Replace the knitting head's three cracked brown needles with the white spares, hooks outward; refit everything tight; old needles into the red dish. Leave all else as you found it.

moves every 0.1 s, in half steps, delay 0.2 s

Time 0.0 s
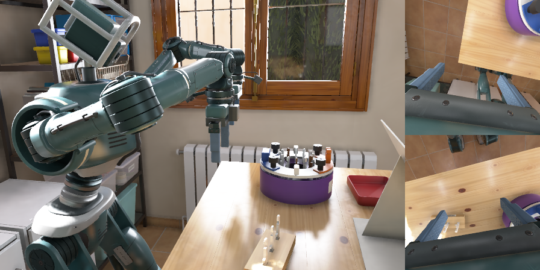C516 R511574460501600501523499597110e472530395 L526577554499600500477500403110e473514606

hold
B501502505
B502508518
B503516534
B504523548
B505527559
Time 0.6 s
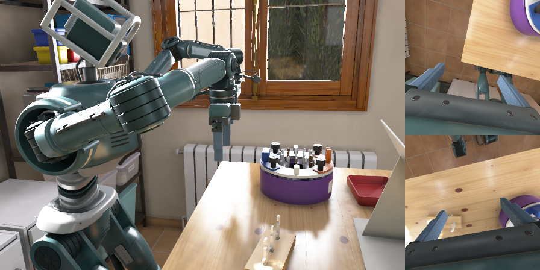C516 R513574464501600501520499598110e475530397 L525576560499600500480500402110e471514609

B505529565
B505530566
B504528561
B504524552
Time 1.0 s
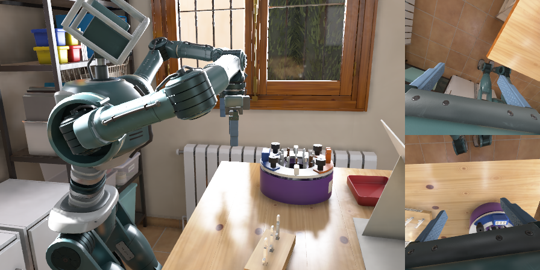C516 R522574495501600501502499600110e495530420 L516577591499600500499500400110e455514628

B503517539
B502510523
B501504510
B503505512
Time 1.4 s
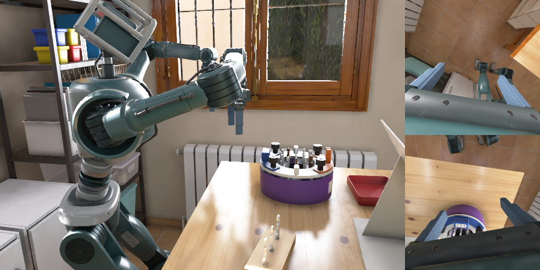C516 R524574519501600500488500599110e510530444 L506577613499600499512499401110e437514643

B507510527
B512517545
B515523557
B516526564
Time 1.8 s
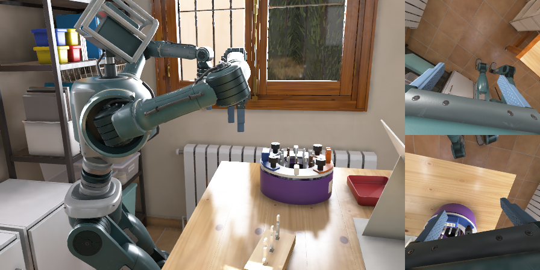C516 R525574526501600501483499599110e515530452 L502576619499600500517500402110e432514646

B516527566
B515526564
B513522556
B511517544
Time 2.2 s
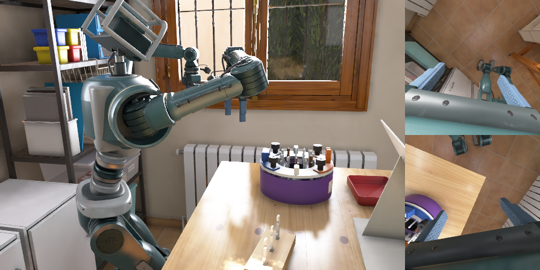C516 R527574563500600501462499593110e531530483 L484577649499600500538500407110e413514658

B507511529
B503505513
hold
hold
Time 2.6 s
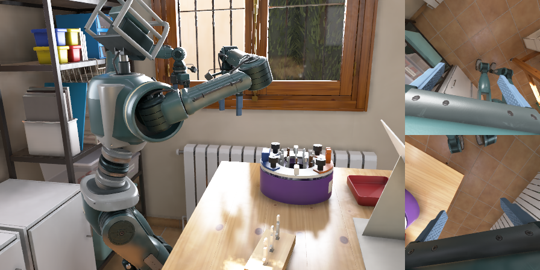C516 R524574583500600501451500587110e539530508 L472577663500600499549499413110e397514665

hold
hold
hold
hold
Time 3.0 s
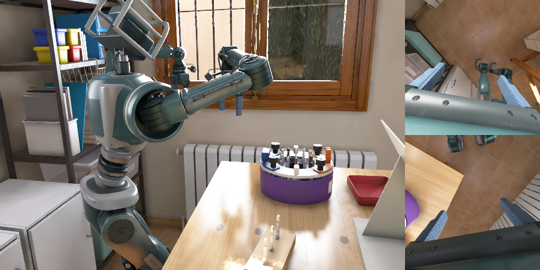C516 R524574582500600501452499587110e539530508 L472577662499600499549500413110e397514664

R504490491500530500460
R510480482500564500460
R515482472500584500460
R518488465500596500460e494480461
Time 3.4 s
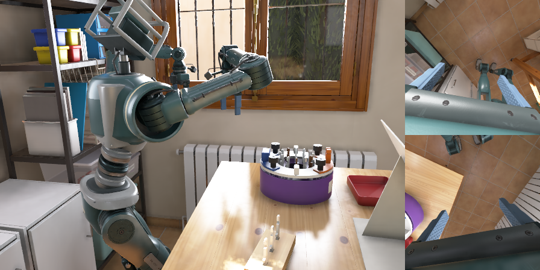C516 R525572581500600501466499594101e539529507 L472577662499600499549500413110e397514665

R521494463500600500460e492480458
R520496461500600500463e492484458
R520500461500600500500e492488458
R522500460498600501500e492490458
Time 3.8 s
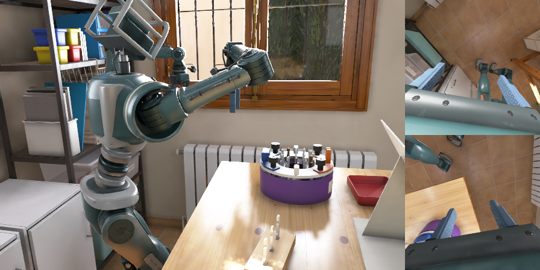C516 R529570573501600501537499593065e538525499 L472577662499600499549500413110e397514665

R521502458498602501500e490490459
R521502458500602500500e489492457
R521504458500600500500e489494457
R521504458500600500500e489494460
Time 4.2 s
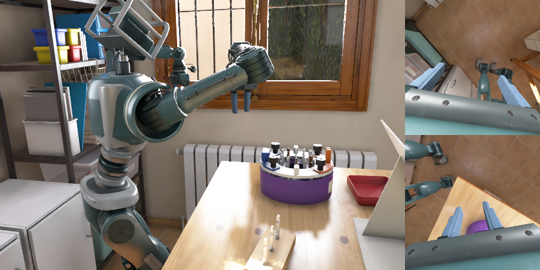C516 R534570564500600500591500541042e536523490 L472577662499600499549500413110e397514665

R522506460499600498500e487494461
R522508460497600499500e488498463
R523506457498602501500e488500463
R523506457500602500500e485500462
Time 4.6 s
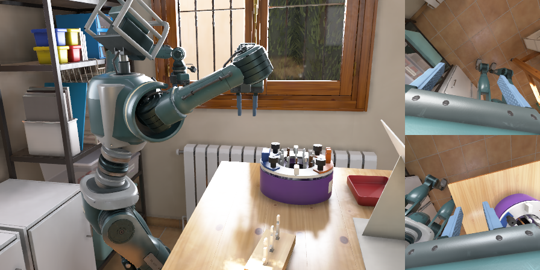C516 R538572555500600501594500466042e533521481 L472577662499600499549500413110e397514665

R521508458499600498500e485500465
R522510460499600498500e486502466
R522510460499600498500e487502468
R521510458498600501500e487504468
